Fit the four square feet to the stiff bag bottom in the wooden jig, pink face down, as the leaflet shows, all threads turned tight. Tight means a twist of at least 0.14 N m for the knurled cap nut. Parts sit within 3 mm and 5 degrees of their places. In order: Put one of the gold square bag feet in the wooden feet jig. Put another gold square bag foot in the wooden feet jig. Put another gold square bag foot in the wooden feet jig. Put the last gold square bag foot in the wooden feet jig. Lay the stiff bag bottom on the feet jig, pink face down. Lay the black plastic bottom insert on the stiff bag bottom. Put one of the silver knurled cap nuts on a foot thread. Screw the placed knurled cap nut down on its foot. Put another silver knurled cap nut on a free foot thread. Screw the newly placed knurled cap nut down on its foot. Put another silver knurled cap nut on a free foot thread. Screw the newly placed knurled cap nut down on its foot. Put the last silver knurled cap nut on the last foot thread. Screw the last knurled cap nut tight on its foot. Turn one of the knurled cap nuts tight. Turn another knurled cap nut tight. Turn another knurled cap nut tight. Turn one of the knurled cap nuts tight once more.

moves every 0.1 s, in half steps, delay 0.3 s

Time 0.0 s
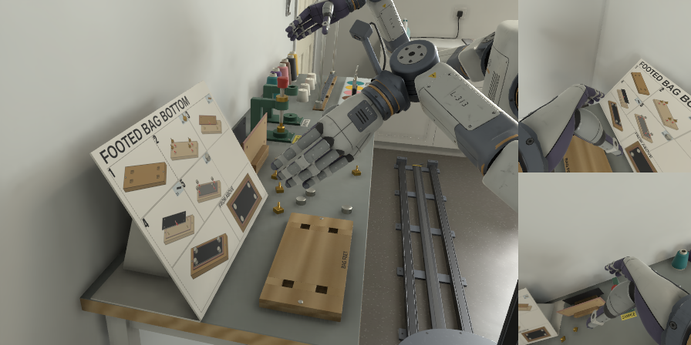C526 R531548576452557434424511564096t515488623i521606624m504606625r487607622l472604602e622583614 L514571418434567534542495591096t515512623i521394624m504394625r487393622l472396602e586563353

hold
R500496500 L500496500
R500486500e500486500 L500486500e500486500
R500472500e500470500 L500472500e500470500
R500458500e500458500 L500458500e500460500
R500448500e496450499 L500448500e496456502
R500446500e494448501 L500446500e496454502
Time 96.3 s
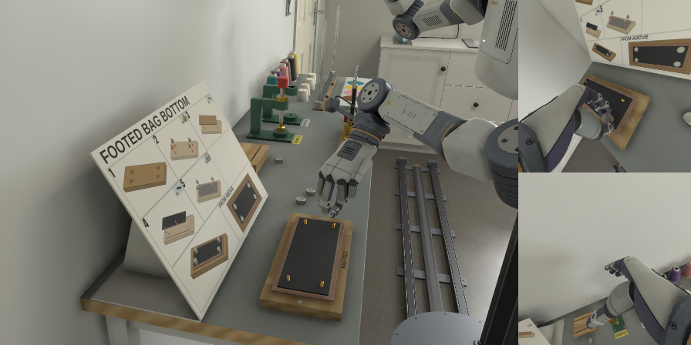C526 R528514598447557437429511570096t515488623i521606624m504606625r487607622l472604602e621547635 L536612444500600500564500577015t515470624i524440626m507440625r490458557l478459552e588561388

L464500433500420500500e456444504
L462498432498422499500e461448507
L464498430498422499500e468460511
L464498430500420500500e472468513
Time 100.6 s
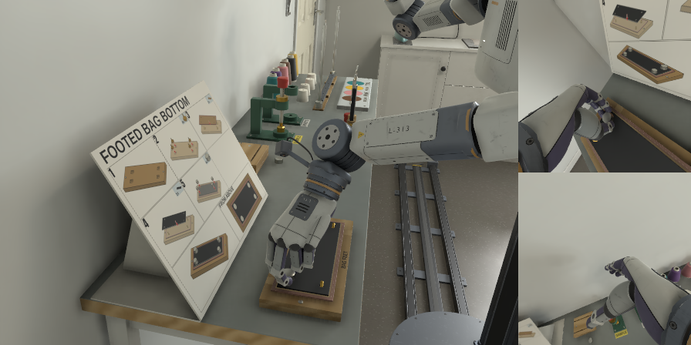C526 R528514598447557437429511570096t515488623i521606624m504606625r487607622l472604602e621547635 L512618403500600499573501569014t516469624i524440625m506440626r490457556l478458551e593539374

L501502498501564498500t499489497m501504498
L500502500501560498500
L501502498503554500500
L500502497503548500500
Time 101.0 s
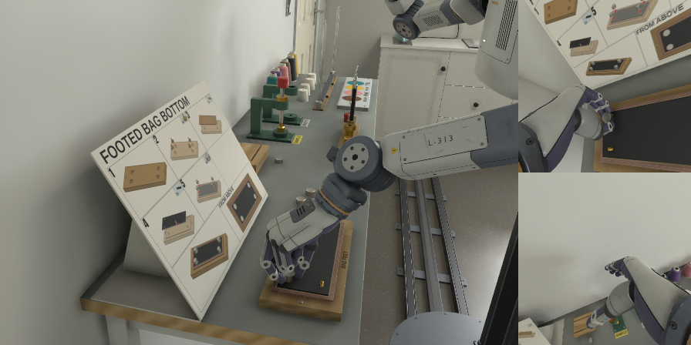C526 R528514598447557437429511570096t515488623i521606624m504606625r487607622l472604602e621547635 L512618403500600499600500506014t516469624i524439626m506440626r490457556l478458551e602533368

L500502497501546498500t500490497m499506497
L498500499498546499500
L498500499500550500500
L498500499500560500500e491540511
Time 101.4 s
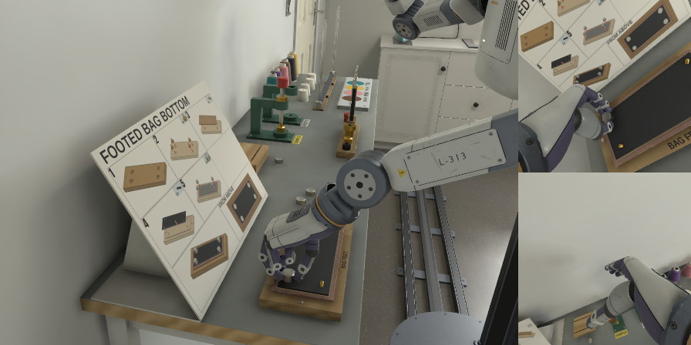C526 R527514598447557437429511570096t515488623i521606624m504606625r487607622l472604602e621547635 L513618403499600500594500466014t515468624i524439626m507439626r490457556l478458551e602531368

L500500500500572500500e485554519
L501500498500578500500
L500500497500592500500
L500502497500610500500
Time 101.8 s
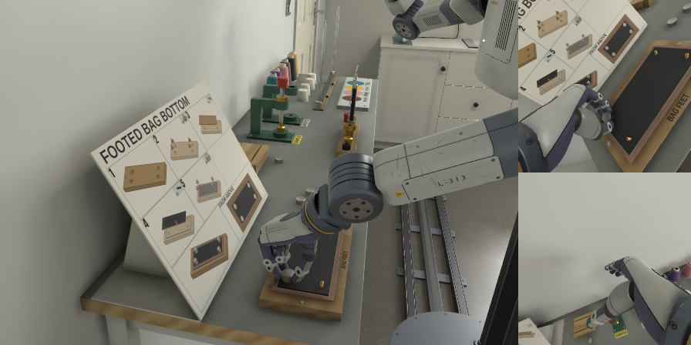C526 R528514598447557437429511570096t515488623i521606624m504606625r487607622l472604602e621547635 L512618403500600500575500434014t515469624i524439625m506439625r490457556l478458551e601535369

L498502499500618500500
L498502499498620499500
L498500499497622500500
L500500497497614500500
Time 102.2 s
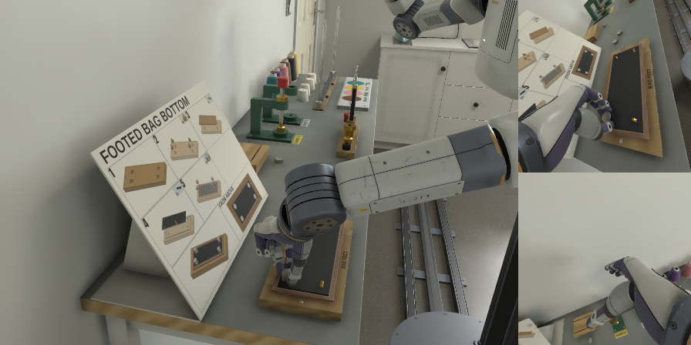C526 R528514598447557438429511570096t515488623i521606624m504606625r487607622l472604602e621547635 L512618403500600500519500402014t515468624i524439625m506439625r490457556l478458551e590544378

L500498500497574498500
hold
L500498497
hold
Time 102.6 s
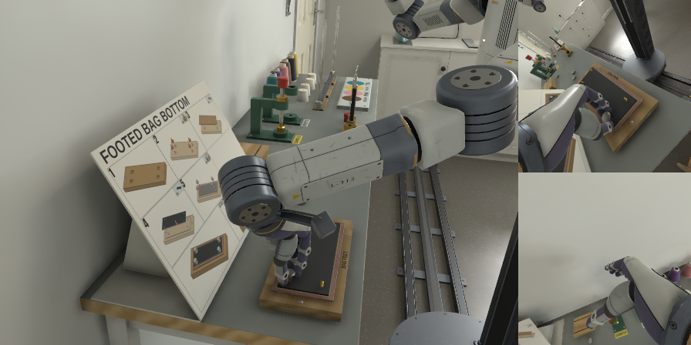C526 R528514598447557438429511570096t515488623i521606624m504606625r487607622l472604602e621547635 L512618403499600502448501415014t514469624i524440625m506439625r490457556l478458551e569546401

hold
Lt502489497
Lt501492498i499505499m500503499
L500500497500496500500t500497500i500502500m500501500
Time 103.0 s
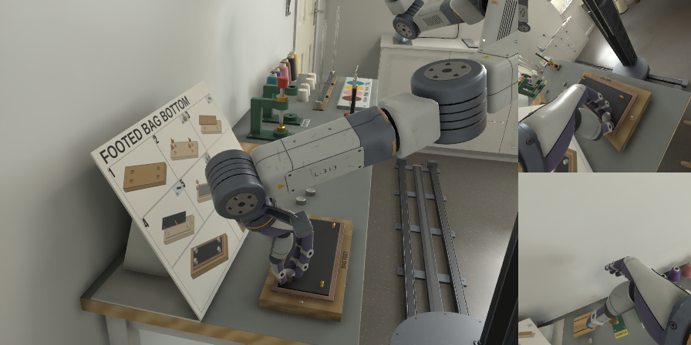C526 R527514598447557438429511570096t515488623i521606624m504606625r487607622l472604602e621547635 L512618403500600501431501428014t514469624i524440625m506440625r490457556l478458551e565546406

L500500497500486500500t500501500i500499500m500499500
L500502497499448502500t500503500i500497500m500497500e544496425
L501502498499406502500t500505499i500495499m500496499
L504502498502382501500t500504500
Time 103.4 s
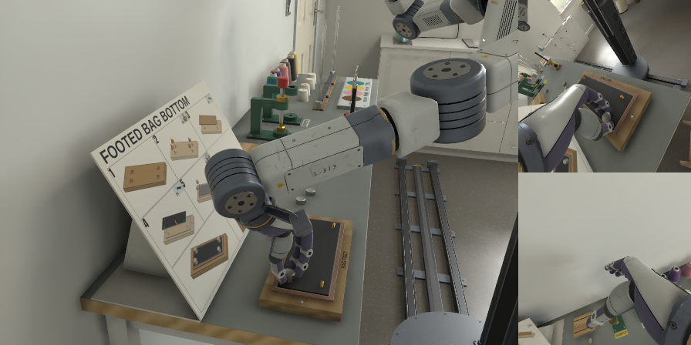C526 R527514598447557437429511570096t515488623i521606624m504606625r487607622l472604602e621547635 L512618403501600500431501427015t515469624i524440626m506439625r490457556l478458551e565546407

L501498498502378501500t500502500i500498500m500498500e611488386
L502496501502378501500
L502496504502382501500
L502498504503400502500e574468446
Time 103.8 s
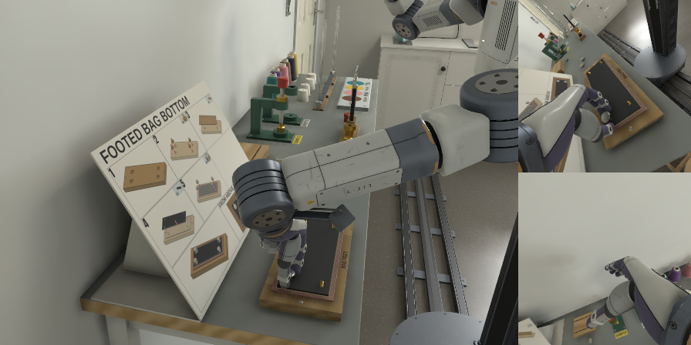C526 R527514598447557437429511570096t515488623i521606624m504606625r487607622l472604602e621547635 L512619402500600499480499402023t514474624i524435625m506435625r490457556l478458551e579546387

L500500503503420502500i500499500m500499500r500502503l501502503
L500500500500430503500r500504505l500501503
L500500500500436500500t501499500r500501505l501502505
L500500503502442501500r500501503l500501502e510476490
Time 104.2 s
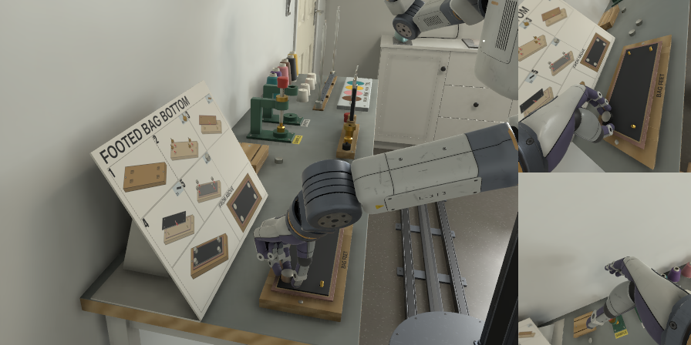C526 R528514598447557437429511570096t515488623i521606624m504606625r487607622l472604602e621547635 L513618403501600499557499418025t514474624i524435626m506434625r490457556l478458551e598541371

Re497506498 L500500503502448501500r500500502l500500502
L500500503500450500500r500500502l500500502
L500500500500450500500r500500502
L499500502500444500500r500500502e500500500
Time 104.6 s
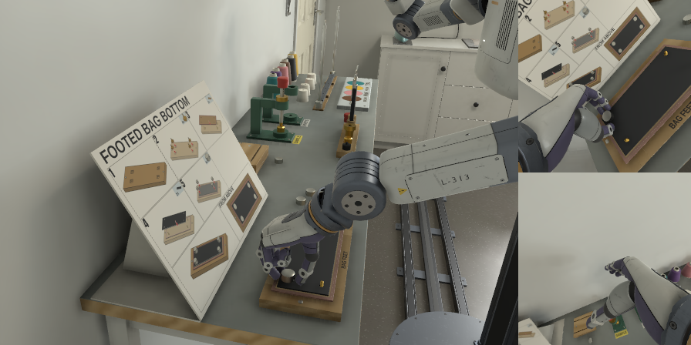C526 R528514598447557437429511570096t515488623i521606624m504606625r487607622l472604602e621547635 L513618403500600500588500453025t515473624i524434626m506433625r490459561l478460556e603535368

L500500500500436500500r500500502l500500502
L497498500499430502500r500500502
L497500500500422500500r500500502l501500501
L497500500500406500500l501501501
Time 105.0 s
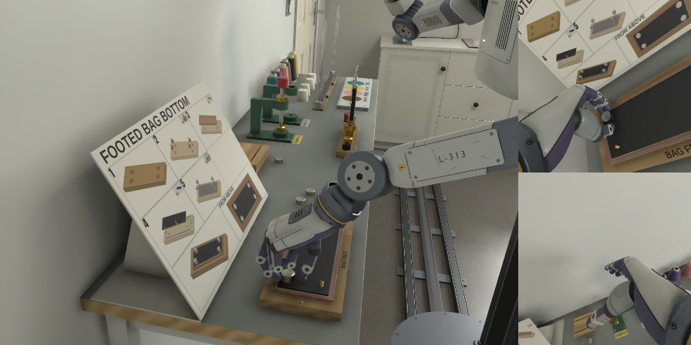C526 R527514598447557438429511570096t515488623i521606624m504606625r487607622l472604602e621547635 L513619403500600500599500488025t515473624i524434626m506433625r490459563l478460557e604534367

L497500500500388500500e439532541
L497500500500378500500
L497500500498380499500
L499502502498380499500e426536571
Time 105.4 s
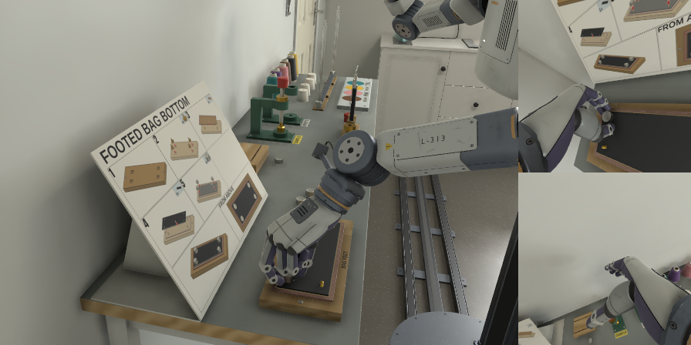C526 R528514598447557438429511570096t515488623i521606624m504606625r487607622l472604602e621547635 L513618403500600500590500543025t515473624i524434626m506433625r490460566l479460559e600539370

L500502503498378499500
L500500500500378497500
L502502501501378498500e443530578
L502502501501380498500
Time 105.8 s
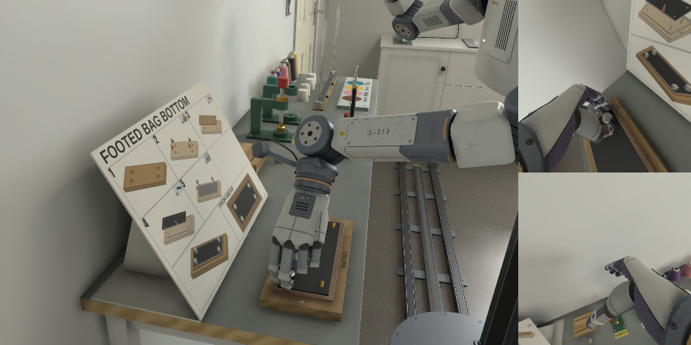C526 R527514598447557438429511570096t515488623i521606624m504606625r487607622l472604602e621547635 L512618403499600500526500597025t515473624i524434626m506433625r490460566l479461560e585546382

L500500500501394498500
L502502501501438498500
hold
L500500500500498500500
